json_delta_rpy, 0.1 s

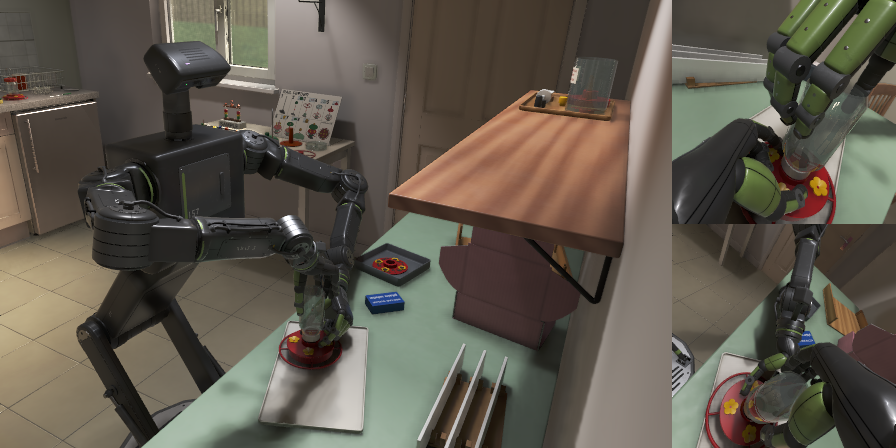R 414 -25 139, 0 0 -100, -5 100 0, 69, tips 15 5 124, 21 89 126, 4 90 126, -13 89 121, -27 88 110. L 418 -11 37, -22 -77 -59, -96 29 -3, 26, tips 23 -19 123, 20 -78 125, 6 -43 73, -10 -41 65, -21 -39 59. Base. Camera 945 -851 741, -46 80 -39, 86 51 4

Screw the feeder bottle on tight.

{"right": {"position": {"x": 0.3, "y": -0.5, "z": 0.0}, "rotation": {"roll": -0.1, "pitch": 0.1, "yaw": 11.2}}, "left": {"grip": 0.36}}
